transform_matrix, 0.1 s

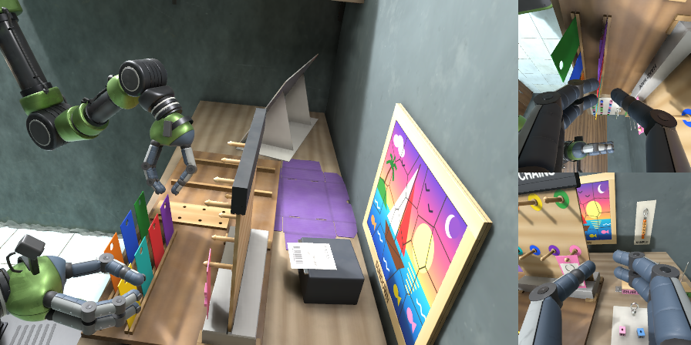R 481 -458 201, 100 -3 -9, -3 -100 0, 22, tips 0 -20 145, 12 19 147, -12 19 146. L 509 -141 161, -7 -50 -87, 97 -22 4, 15, tips 0 16 145, 12 -15 147, -12 -15 147. Base. Camera 565 -845 614, 16 85 -50, 99 -13 9
right matrix: 0.088 -0.029 0.996 0.481 -0.001 -1.000 -0.029 -0.458 0.996 0.002 -0.088 0.201; gripper: 0.022; thumb: 0.000 -0.020 0.145; index: 0.012 0.019 0.147; middle: -0.012 0.019 0.146
left matrix: 0.213 0.974 -0.072 0.509 0.840 -0.220 -0.496 -0.141 -0.500 0.045 -0.865 0.161; gripper: 0.015; thumb: 0.000 0.016 0.145; index: 0.012 -0.015 0.147; middle: -0.012 -0.015 0.147
base: 0.000 0.000 0.000

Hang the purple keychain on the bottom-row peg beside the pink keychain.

right matrix: 0.089 -0.029 0.996 0.481 -0.001 -1.000 -0.029 -0.458 0.996 0.002 -0.089 0.201; thumb: 0.000 -0.020 0.146
left matrix: 0.235 0.966 -0.104 0.507 0.832 -0.255 -0.492 -0.122 -0.502 0.029 -0.864 0.153
